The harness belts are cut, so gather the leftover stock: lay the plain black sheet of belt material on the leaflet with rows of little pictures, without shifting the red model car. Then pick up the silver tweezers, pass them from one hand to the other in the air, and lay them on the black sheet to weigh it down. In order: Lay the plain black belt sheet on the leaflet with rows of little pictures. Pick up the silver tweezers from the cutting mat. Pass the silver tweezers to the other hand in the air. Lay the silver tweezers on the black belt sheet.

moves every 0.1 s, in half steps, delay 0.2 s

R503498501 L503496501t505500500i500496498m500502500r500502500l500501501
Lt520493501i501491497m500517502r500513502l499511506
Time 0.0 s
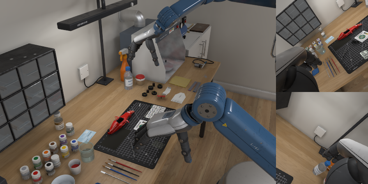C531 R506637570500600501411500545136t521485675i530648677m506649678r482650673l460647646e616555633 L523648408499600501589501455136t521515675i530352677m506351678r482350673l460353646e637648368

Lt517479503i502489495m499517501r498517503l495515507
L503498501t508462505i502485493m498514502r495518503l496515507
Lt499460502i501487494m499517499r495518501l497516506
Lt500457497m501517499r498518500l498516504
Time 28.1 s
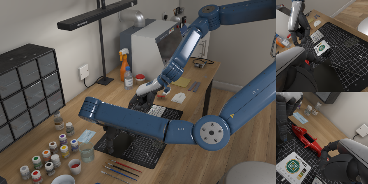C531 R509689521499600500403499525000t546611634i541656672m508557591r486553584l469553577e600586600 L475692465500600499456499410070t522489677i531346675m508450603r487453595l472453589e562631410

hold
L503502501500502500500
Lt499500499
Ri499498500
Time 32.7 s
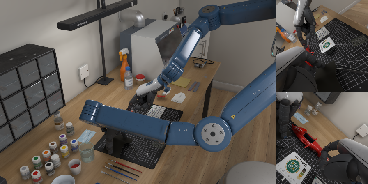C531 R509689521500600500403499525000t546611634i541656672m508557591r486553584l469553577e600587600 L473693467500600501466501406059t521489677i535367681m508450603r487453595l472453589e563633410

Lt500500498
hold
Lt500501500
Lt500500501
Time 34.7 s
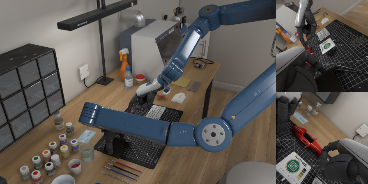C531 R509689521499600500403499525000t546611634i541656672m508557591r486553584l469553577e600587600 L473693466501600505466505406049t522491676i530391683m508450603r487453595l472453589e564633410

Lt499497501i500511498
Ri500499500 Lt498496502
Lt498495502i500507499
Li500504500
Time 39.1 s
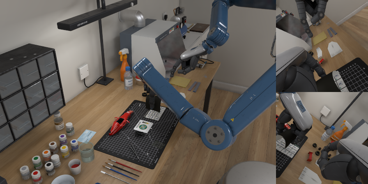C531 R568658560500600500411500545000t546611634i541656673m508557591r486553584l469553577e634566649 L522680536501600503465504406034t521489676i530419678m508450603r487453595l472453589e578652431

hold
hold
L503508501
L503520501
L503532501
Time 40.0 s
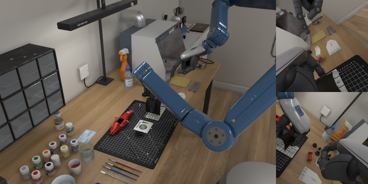C531 R568658560500600500411500545000t546611634i541656673m508557591r486553584l469553577e634566649 L522686536501600503465504406034t521489676i530419678m508450603r487453595l472453589e579653431

L502518499498500501500
hold
hold
L503498501
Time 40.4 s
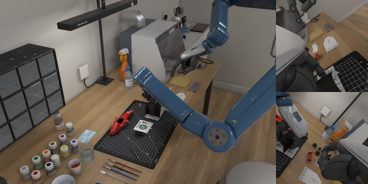C531 R568658560500600500411500545000t546611634i541656673m508557591r486553584l469553577e634566649 L522692536501600502465503406034t521489676i530419678m508450603r487453595l472453589e581654431

hold
hold
Lt500493500i499492500
hold
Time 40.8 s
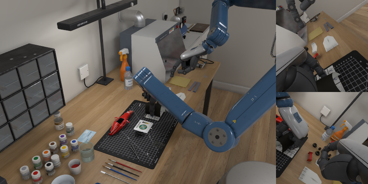C531 R568658560500600500411500545000t546611634i541656673m508557591r486553584l469553577e634566649 L522693536501600502465502406034t521489676i530419678m508450603r487453595l472453589e581654431

L502498499i499483503
Li500483503
Li500483502
Li500483501
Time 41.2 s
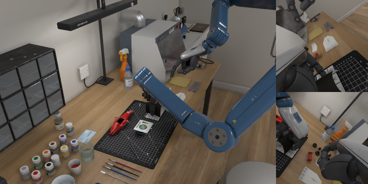C531 R568658560500600500411500545000t546611634i541656673m508557591r486553584l469553577e634566649 L522693536501600502465502406033t521483676i529408679m508450603r487453595l472453589e581654431

Li500482500
Li501482499
Li501482498
Li501483498
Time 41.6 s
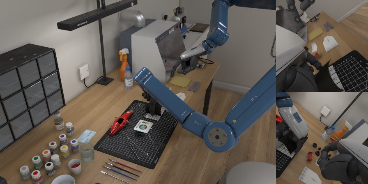C531 R568658560500600500411500545000t546611634i541656673m508557591r486553584l469553577e634566649 L522693536501600502465502406046t521483676i529381682m508450603r487453595l472453589e581654431

Li501483497
Li501485496
Li500487496
L502492499
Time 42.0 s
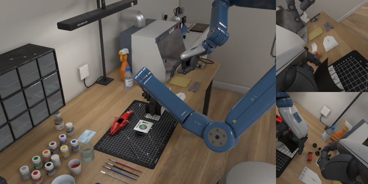C531 R568658560500600500411500545000t546611634i541656673m508557591r486553584l469553577e634566649 L522693536501600502465502406056t521483676i530360679m508450603r487453595l472453589e581654431

L502486499i500496499
L500474500i500497499e495498510
L503464501i500497499
L503456501i500496499
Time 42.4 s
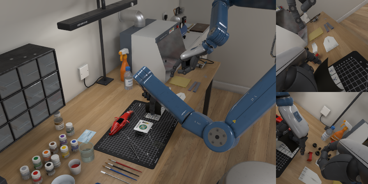C531 R568658560500600500411500545000t546611634i541656673m508557591r486553584l469553577e634566649 L522692536501600502465502406063t521483676i530347675m508450603r487453595l472453589e581654431

L503456501
L500466500
L502482499
hold
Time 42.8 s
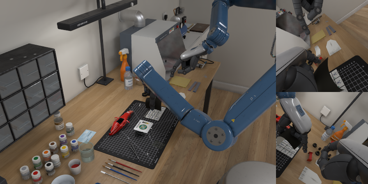C531 R568658560500600500411500545000t546611634i541656673m508557591r486553584l469553577e634566649 L522684536501600503465503406065t521483676i530343674m508450603r487453595l472453589e579653432

hold
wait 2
L503508501
L501518502
L503528501
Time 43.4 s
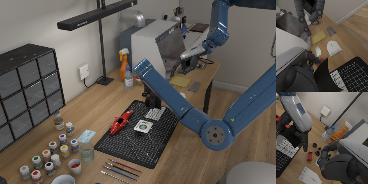C531 R568658560500600500411500545000t546611634i541656673m508557591r486553584l469553577e634566649 L522682536501600502465502407064t521483676i530344674m508450603r487453595l472453589e578653432

L503530501
L504530502
L504526502
L503520501
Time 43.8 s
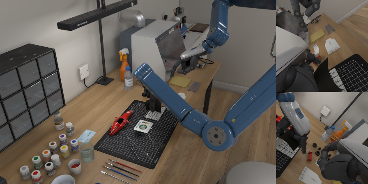C531 R568658560500600500411500545000t546611634i541656673m508557591r486553584l469553577e634566649 L522688536501600502465502407064t521483676i530344674m508450603r487453595l472453589e579654432

L503514501
hold
hold
hold
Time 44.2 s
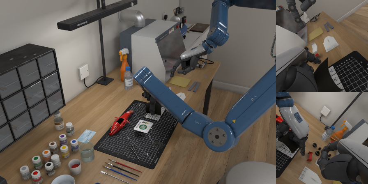C531 R568658560500600500411500545000t546611634i541656673m508557591r486553584l469553577e634566649 L522692537501600502465502406064t521483676i530344674m508450603r487453595l472453589e581655432

hold
Lt500521500
Lt503514502
Lt502513501
Lt500512499
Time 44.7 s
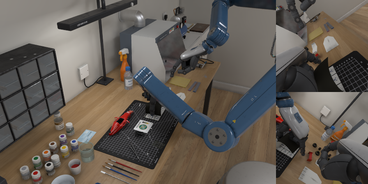C531 R568658560500600500411500545000t546611634i541656673m508557591r486553584l469553577e634566649 L522692537501600502465502406069t521488677i530344674m508450603r487453595l472453589e581655432

Lt499515498
Lt499513498
hold
hold
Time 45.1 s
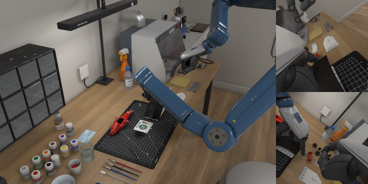C531 R568658560500600500411500545000t546611634i541656673m508557591r486553584l469553577e634566649 L522692537501600502465502406091t522509677i530344674m508450603r487453595l472453589e581655432

Lt500501500
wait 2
L501482497
L498462494
L496442491
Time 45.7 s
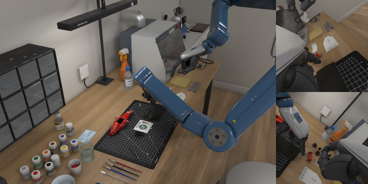C531 R568658560500600500411500545000t546611634i541656673m508557591r486553584l469553577e634566649 L522692537501600502465502406097t522516675i530344674m508450603r487453595l472453589e581655432

L496436486
L492440481500496500500
L491452475499488498500
L485468462496478498500e502498484
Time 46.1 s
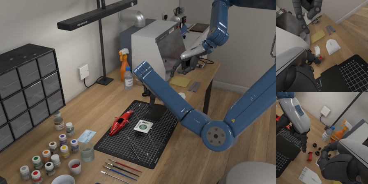C531 R568658560500600500411500545000t546611634i541656673m508557591r486553584l469553577e634566649 L521683535500600503465503406097t522516675i530344674m508450603r487453595l472453589e578652430

L477480450493470497500
L474486441493464497500
L472486439494462499500
L471488438493462500500
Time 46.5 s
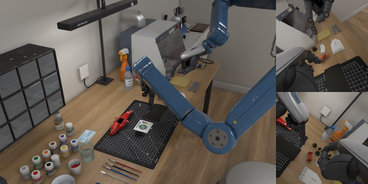C531 R568658560500600500411500545000t546611634i541656673m508557591r486553584l469553577e634566649 L519676529501600501475501403097t522516675i530344674m508450603r487453595l472453589e579652426

L472486439493462500500
L474486438493462500500
L471486438493462500500e513502472
L472492435493462500500
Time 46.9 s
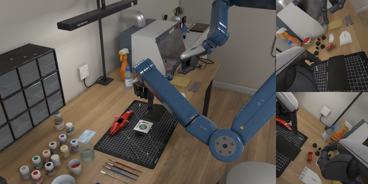C531 R568658560500600500411500545000t546611634i541656673m508557591r486553584l469553577e634566649 L512673515503600497505497400097t522516675i530344674m508450603r487453595l472453589e582652417

L470498431492462498500
L467508424492462498500
L463514421493462500500
L464518419491460501500
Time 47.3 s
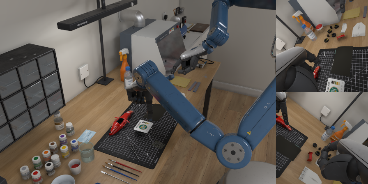C531 R568658560500600500411500545000t546611634i541656673m508557591r486553584l469553577e634566649 L507672503505600495529493404097t522516675i530344674m508450603r487453595l472453589e585652410

L464516419491462501500e516500477
L466516422491464501500e515502483
L467514426493466500500
L472516439493472500500
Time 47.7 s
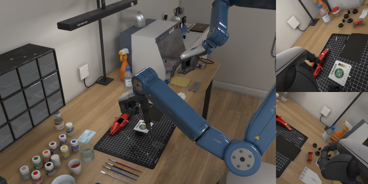C531 R568658560500600500411500545000t546611634i541656673m508557591r486553584l469553577e634566649 L499675484509599492557488418097t522516675i530344674m508450603r487453595l472453589e590652402

L478518455494480502500
L485528469496488501500
L487532480
L489536486498498501500
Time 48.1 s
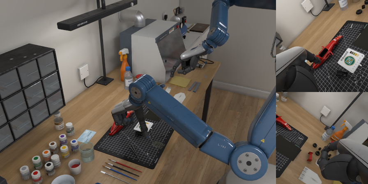C531 R568658560500600500411500545000t546611634i541656673m508557591r486553584l469553577e634566649 L493679471512599491572485432097t522516675i530344674m508450603r487453595l472453589e592652399

L491538489
L491532494
L492522498
L492508505
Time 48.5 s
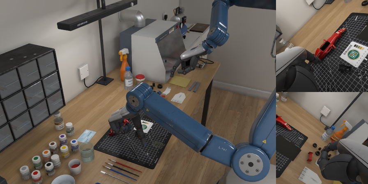C531 R568658560500600500411500545000t546611634i541656673m508557591r486553584l469553577e634566649 L490687468513599490574484434097t522516675i530344674m508450603r487453595l472453589e594653399

L493502507
L494496509
L494496509
L495496508
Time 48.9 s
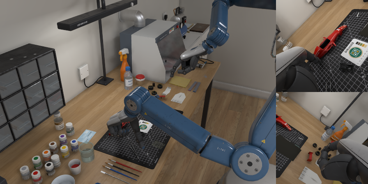C531 R568658560500600500411500545000t546611634i541656673m508557591r486553584l469553577e634566649 L488690468512599490574484434097t522516675i530344674m508450603r487453595l472453589e593653400

L494498506
L494498506
L494496506
hold
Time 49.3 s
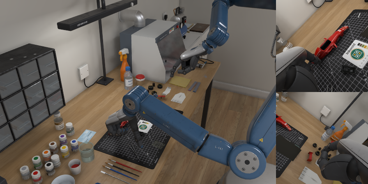C531 R568658560500600500411500545000t546611634i541656673m508557591r486553584l469553577e634566649 L486690469512599490574484434097t522516675i530345674m508450603r487453595l472453589e591653401

hold
hold
L509492496
L513486491
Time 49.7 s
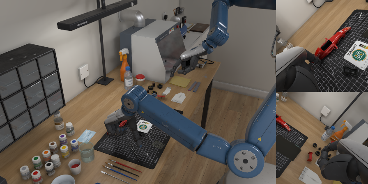C531 R568658560500600500411500545000t546611634i541656673m508557591r486553584l469553577e634566649 L485690470512599490574484434097t522516675i530345674m508450603r487453595l472453589e591653402

L519472485
L520458482
L521452481
L520456482
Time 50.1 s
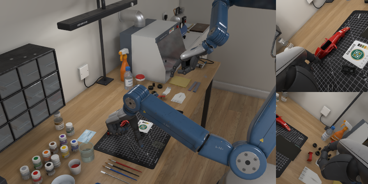C531 R568658560500600500411500545000t546611634i541656673m508557591r486553584l469553577e634566649 L487688468512599490574485434097t522516675i530345674m508450603r487453595l472453589e592652400

L514470489
hold
hold
hold
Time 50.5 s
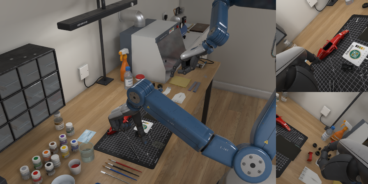C531 R568658560500600500411500545000t546611634i541656673m508557591r486553584l469553577e634566649 L490680465511599490574485434097t522516675i530345674m508450603r487453595l472453589e593651396

hold
Li498501500m500498500r499499500
Li494504501m500494502r499498501l501498499
Li493505501m501492501r499494497l501498500
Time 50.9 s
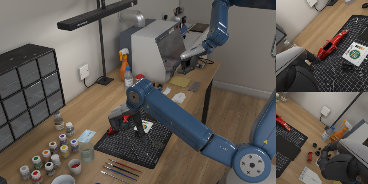C531 R568658560500600500411500545000t546611634i541656673m508557591r486553584l469553577e634566649 L490679465512599490574485434097t522516675i530345674m508450603r487453595l472453589e592651396

Li494502500m501492501r499495500l500496498
Lm500494502l499495496
Lm500497502r500498501l499495497
Lr500498500
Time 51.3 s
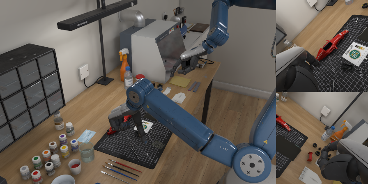C531 R568658560500600500411500545000t546611634i541656673m508557591r486553584l469553577e634566649 L490679465512599490574484434096t522516675i523355677m509441604r487448594l471450588e592651396

Lr500498500
L503498498500498500500t500497501i500503501r499496499
L502498496503492501500t500494502i500507501e507510510
L504498495504484502500t500491501i500509500
L506500494507480503500t500490500i500510499
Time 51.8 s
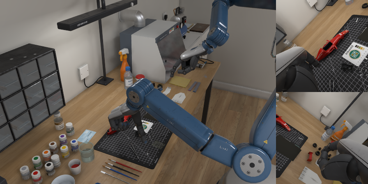C531 R568658560500600500411500545000t546611634i541656673m508557591r486553584l469553577e634566649 L490679465512599490574484434097t522515675i521355677m509438605r486446595l470445585e592651396

L507500493507478503500t500490500i500509500
L506502491508474502500t500490500i500509500
L505500490509472503500t500490500i500510500
L507502488509472503500t500489500i500511500
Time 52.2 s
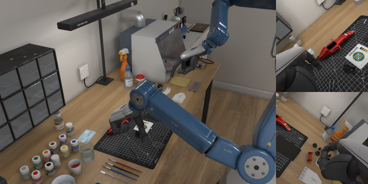C531 R568658560500600500411500545000t546611634i541656673m508557591r486553584l469553577e634566649 L491680464512599495581488442079t522504677i522368678m509438605r486443594l470445585e597654397

L508502490508470502500t499489500i499511500
L506502491507470503500t499489500i499510495
L506502491508470505500t500491499i500510488
L507502488508472505500t500491494i501509483
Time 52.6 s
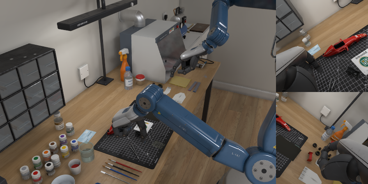C531 R568658560500600500411500545000t546611634i541656673m508557591r486553584l469553577e634566649 L491681462510599505592493461056t522489677i521383678m509438605r486443594l470445585e604658398

L508502490509472503500t500491487i502509485
L508502490508470502500t501492483i502509491
L509502492508470502500t500497491i502509496
L509502492508470502500t501496491i501506499
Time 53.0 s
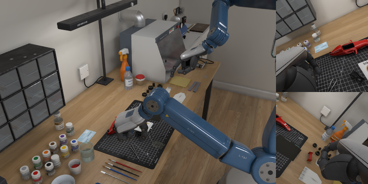C531 R568658560500600500411500545000t546611634i541656673m508557591r486553584l469553577e634566649 L492681460506599514598497481035t522475670i523398660m509438605r486443594l470445585e612663402

L508506490509470503500t501494494i500505500
L508508490509470503500t502491495i501505500
L508514490507472503500t501490499i500504500
L509518492507472503500t501492500i500502500
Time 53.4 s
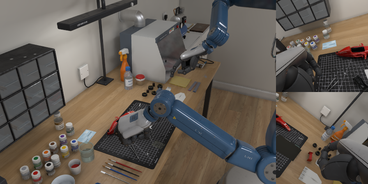C531 R568658560500600500411500545000t546611634i541656673m508557591r486553584l469553577e634566649 L493682459501598521600499500025t523469657i524406656m509438605r486443594l470445585e619667408

L509522492507472503500t501497500
L509524492507474503500t500499500
L509524492507476503500t500498500
L507522493507480503500t500499499i501504499m500500499r500500499l500500499e526508521
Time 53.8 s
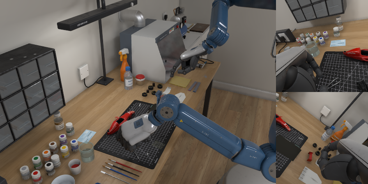C531 R568658560500600500411500545000t546611634i541656673m508557591r486553584l469553577e634566649 L494686457494596527598500520013t524458655i525410657m509438605r486443594l470445585e627671415

L506516494504484502500t500499500i500501500m499500500r501500500e517502504
L504512495503486501500r500500501e506498491
L505508497501490502500m500500501r500500501e502498492
Li500499500
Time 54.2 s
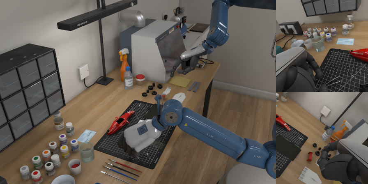C531 R568658560500600500411500545000t546611634i541656673m508557591r486553584l469553577e634566649 L495691455488594531593500536010t524457654i525412656m509438605r486443593l470445584e633673419

hold
hold
hold
L501506502
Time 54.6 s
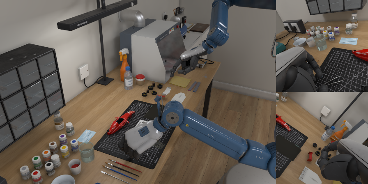C531 R568658560500600500411500545000t546611634i541656673m508557591r486553584l469553577e634566649 L495692455486594531591500541011t524457655i525410657m509438606r486443594l470445584e634673418

L503516501
L503522501
L502520499
L502516499
L503512501
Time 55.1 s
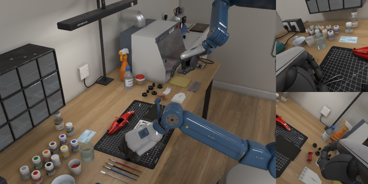C531 R568658560500600500411500545000t546611634i541656673m508557591r486553584l469553577e634566649 L495695455486594531591500540011t524457655i525410657m509438606r486443594l470445584e635673418

L503510501
L503510501
hold
hold
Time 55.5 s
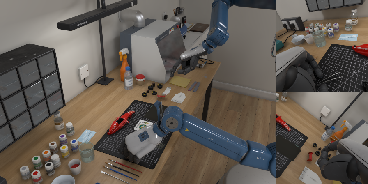C531 R568658560500600500411500545000t546611634i541656673m508557591r486553584l469553577e634566649 L495698454486594531592500540011t524457655i525410657m509438606r486443594l470445584e636673418

Lt500498500i500502500
Lt500495500i500505500
hold
Li500505500
Lt500498500i501505500
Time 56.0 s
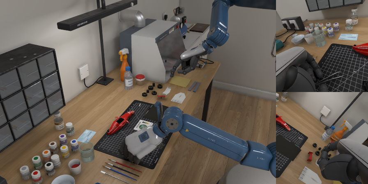C531 R568658560500600500411500545000t546611634i541656673m508557591r486553584l469553577e634566649 L495699454486594531591500540008t525455654i525412656m509438606r486443594l470445584e636673418

hold
Lt499497500i500505500
Li500504500
Lt499497500i500505500
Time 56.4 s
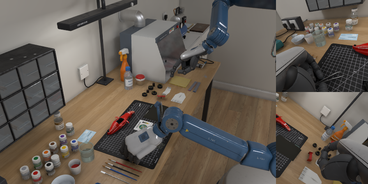C531 R568658560500600500411500545000t546611634i541656673m508557591r486553584l469553577e634566649 L495699454486594531591500540002t525451654i526418656m509438605r486443594l470445584e636673418

Lt500496500i501505500
Li501505500
Lt500496501
Lt500498499i500502498m500500499r500500499
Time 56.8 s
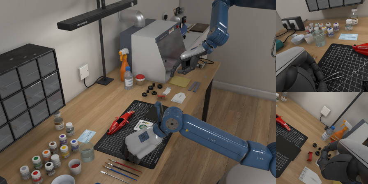C531 R568658560500600500411500545000t546611634i541656673m508557591r486553584l469553577e634566649 L495699454486594531591500540000t524449654i526422657m509438605r486443594l470445584e636673418

Lt501495497i501505496m500500496r500500496l501499497
Lt501492495i502508494m500501495l501499496
Li501507496m500500495r500500496l501499496
Lt500494498i500506498m500500495r500500496l501499496
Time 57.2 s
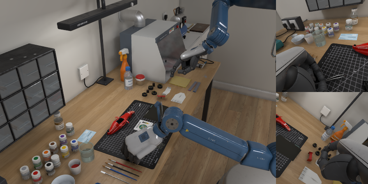C531 R568658560500600500411500545000t546611634i541656673m508557591r486553584l469553577e634566649 L495699454486594531591500540000t525446653i527426655m509438604r486443593l470445583e636673418

Lt500497500i500503500m500500496r500500496
Lt500498500i500502500m500500496r500499496l500499497
Lt500497499i501503499m500500496r500499496l500499497
Rt500498503i499500500 Lt500496498i501504498m500500496r499499496l500499497
